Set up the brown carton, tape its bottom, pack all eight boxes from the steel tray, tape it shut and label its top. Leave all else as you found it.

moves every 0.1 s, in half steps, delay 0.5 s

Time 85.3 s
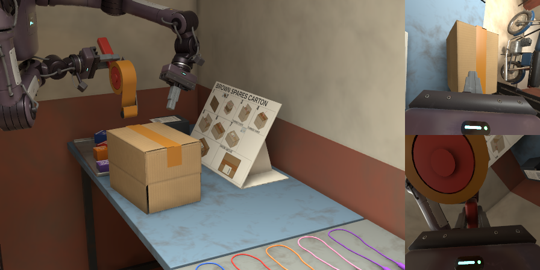C517 R429576710583500555463574556022e374593600 L474608664475583450423452459000e424528728

R505494490
hold
hold
hold
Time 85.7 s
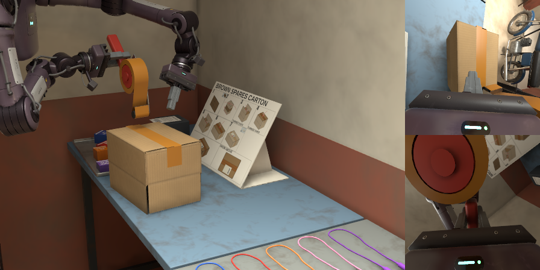C517 R440572693583500556463574556022e382590583 L474609664475583450423452459000e424528727

hold
hold
R498498501
R498498501 L496498499
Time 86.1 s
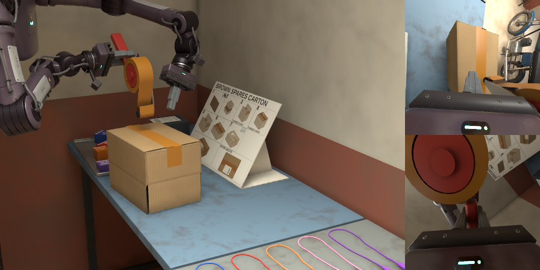C517 R443570688583500555463574556022e384589578 L474608664475583450423452459000e424528728

hold
hold
B501499500
B507493501
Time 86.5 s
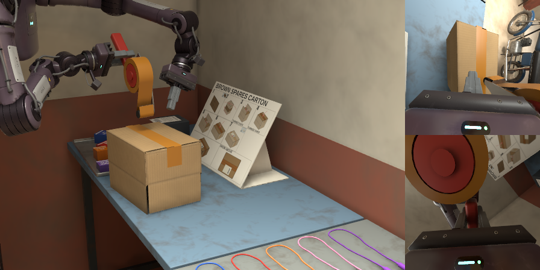C517 R444570688583500555463574556022e384589578 L474609664475583450423452459000e424528728

B515484503
B524476505
B532468505
B538462506
B541458507
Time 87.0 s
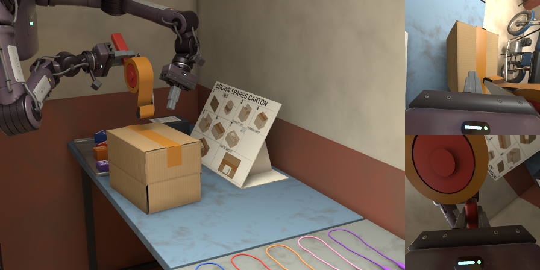C517 R444570688583500555463574556022e384589578 L474608664475583450423452459000e424528727

B543456507
B544457508
B542459508
B538462507
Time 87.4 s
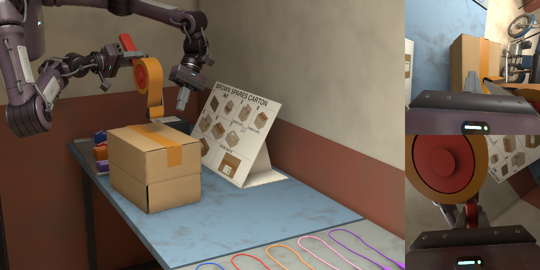C517 R454570682583500556463574556022e396589570 L484608657476583449423452458000e435528718

B532467505
B526474504
B518482503
B509491502
